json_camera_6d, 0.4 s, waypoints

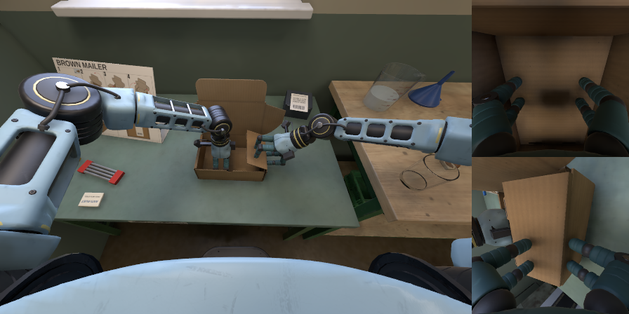R 86 -3 597, -70 35 63, 72 39 58, 47, tips 19 -32 115, 19 32 116, -19 32 115, -19 -32 116. L -50 18 667, 0 54 84, 5 -84 54, 84, tips 19 50 131, 19 -50 131, -19 -50 131, -19 50 131. Base. Head 0 57. Camera 586, 0 -54 -84
{"right": {"position": [0.086, -0.003, 0.597], "rotation": [0.040, -0.854, 0.518, 0.717, 0.386, 0.581], "gripper": 0.047, "thumb": [0.019, -0.032, 0.115], "index": [0.019, 0.032, 0.116], "middle": [-0.019, 0.032, 0.115], "ring": [-0.019, -0.032, 0.116]}, "left": {"position": [-0.050, 0.018, 0.667], "rotation": [-0.999, -0.038, 0.028, 0.047, -0.840, 0.541], "gripper": 0.084, "thumb": [0.019, 0.050, 0.131], "index": [0.019, -0.050, 0.131], "middle": [-0.019, -0.050, 0.131], "ring": [-0.019, 0.050, 0.131]}, "base": [0.000, 0.000, 0.000], "head": [-0.001, 0.998]}

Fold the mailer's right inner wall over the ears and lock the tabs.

{"right": {"position": [0.077, 0.004, 0.611], "rotation": [0.041, -0.855, 0.518, 0.894, 0.263, 0.363], "gripper": 0.047, "thumb": [0.019, -0.031, 0.115], "index": [0.019, 0.032, 0.116], "middle": [-0.019, 0.032, 0.115], "ring": [-0.019, -0.032, 0.116]}, "left": {"position": [-0.050, 0.025, 0.677], "rotation": [-0.999, -0.041, 0.031, 0.052, -0.834, 0.550], "gripper": 0.084, "thumb": [0.019, 0.049, 0.132], "index": [0.019, -0.050, 0.131], "middle": [-0.019, -0.049, 0.131], "ring": [-0.019, 0.049, 0.132]}, "base": [0.000, 0.000, 0.000], "head": [0.000, 0.998]}
